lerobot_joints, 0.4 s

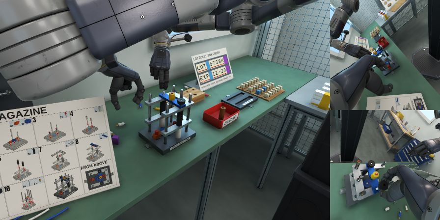R joints 5 62 -72 41 94 -89 -105, 483 2 230, -1 0 -100, -72 69 1, 22, tips 14 28 124, 24 66 125, 7 65 124, -10 43 56, -22 42 50. L joints 79 73 -105 98 108 -67 -79, 368 248 281, 0 0 -100, 1 100 0, 50, tips 16 -15 124, 23 -79 125, 6 -79 125, -10 -40 66, -22 -39 60. Torso joints 808. Base. Camera -126 557 608, 62 -58 -52, -66 -75 5
{"right_j1.pos": 4.7, "right_j2.pos": 61.5, "right_j3.pos": -71.5, "right_j4.pos": 41.0, "right_j5.pos": 94.4, "right_j6.pos": -88.8, "right_j7.pos": -105.3, "right_grip.pos": 23, "right_thumb_x.pos": 14.3, "right_thumb_y.pos": 28.5, "right_thumb_z.pos": 123.8, "right_index_x.pos": 24.0, "right_index_y.pos": 66.4, "right_index_z.pos": 125.1, "right_middle_x.pos": 6.6, "right_middle_y.pos": 64.6, "right_middle_z.pos": 124.2, "right_ring_x.pos": -9.9, "right_ring_y.pos": 43.1, "right_ring_z.pos": 55.6, "right_little_x.pos": -21.8, "right_little_y.pos": 41.6, "right_little_z.pos": 50.4, "left_j1.pos": 78.5, "left_j2.pos": 72.6, "left_j3.pos": -105.1, "left_j4.pos": 97.7, "left_j5.pos": 107.5, "left_j6.pos": -66.8, "left_j7.pos": -78.8, "left_grip.pos": 52, "left_thumb_x.pos": 15.5, "left_thumb_y.pos": -14.7, "left_thumb_z.pos": 123.9, "left_index_x.pos": 23.4, "left_index_y.pos": -79.2, "left_index_z.pos": 125.0, "left_middle_x.pos": 6.0, "left_middle_y.pos": -79.2, "left_middle_z.pos": 124.8, "left_ring_x.pos": -10.2, "left_ring_y.pos": -40.2, "left_ring_z.pos": 66.2, "left_little_x.pos": -21.7, "left_little_y.pos": -38.7, "left_little_z.pos": 59.5, "t1.pos": 808.2, "forward.pos": 0.0, "left.pos": 0.0, "turn_left.pos": 0.0}

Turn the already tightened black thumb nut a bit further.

{"right_j1.pos": 4.4, "right_j2.pos": 61.2, "right_j3.pos": -70.7, "right_j4.pos": 40.4, "right_j5.pos": 93.5, "right_j6.pos": -89.0, "right_j7.pos": -105.7, "right_grip.pos": 7, "right_thumb_x.pos": 17.2, "right_thumb_y.pos": 48.3, "right_thumb_z.pos": 117.8, "right_index_x.pos": 21.9, "right_index_y.pos": 54.1, "right_index_z.pos": 121.4, "right_middle_x.pos": 6.0, "right_middle_y.pos": 57.3, "right_middle_z.pos": 121.5, "right_ring_x.pos": -10.2, "right_ring_y.pos": 42.5, "right_ring_z.pos": 55.8, "right_little_x.pos": -21.1, "right_little_y.pos": 40.9, "right_little_z.pos": 51.0, "left_j1.pos": 78.5, "left_j2.pos": 72.6, "left_j3.pos": -105.0, "left_j4.pos": 97.7, "left_j5.pos": 107.6, "left_j6.pos": -66.8, "left_j7.pos": -78.8, "left_grip.pos": 52, "left_thumb_x.pos": 15.6, "left_thumb_y.pos": -14.6, "left_thumb_z.pos": 123.9, "left_index_x.pos": 23.4, "left_index_y.pos": -79.4, "left_index_z.pos": 125.0, "left_middle_x.pos": 6.0, "left_middle_y.pos": -79.3, "left_middle_z.pos": 124.8, "left_ring_x.pos": -10.3, "left_ring_y.pos": -40.3, "left_ring_z.pos": 65.4, "left_little_x.pos": -21.5, "left_little_y.pos": -38.7, "left_little_z.pos": 59.6, "t1.pos": 808.1, "forward.pos": 0.0, "left.pos": 0.0, "turn_left.pos": 0.0}
